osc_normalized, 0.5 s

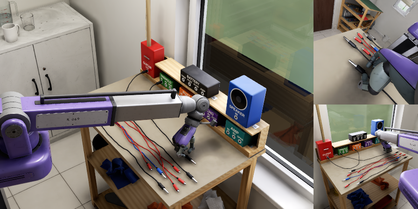R 690 -45 850, 5 -10 -99, -88 -48 0, 6, tips 17 30 104, 18 66 105, 7 36 87, -9 31 78, -18 32 70. Base. Camera 227 -1182 2053, 22 76 -61, 96 -28 0

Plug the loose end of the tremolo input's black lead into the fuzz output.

[0.006, -0.012, -0.089, 0.000, 0.000, 0.000, 0.89, 0.001, 0.012, 0.004, 0.002, -0.008, 0.003, 0.000, 0.000, 0.000, 0.000, 0.000, 0.000, 0.000, 0.000, 0.000, 0.000, 0.000, 0.000]
